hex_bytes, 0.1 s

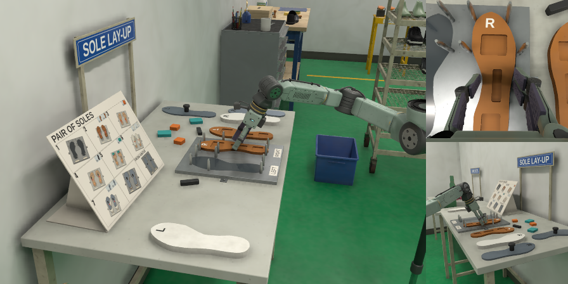R 102 672 1532, -45 89 7, 18 1 98, 63. Base. Camera 712, 1 40 92, 100 -1 0

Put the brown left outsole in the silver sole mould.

8138007DA800800800640800800800
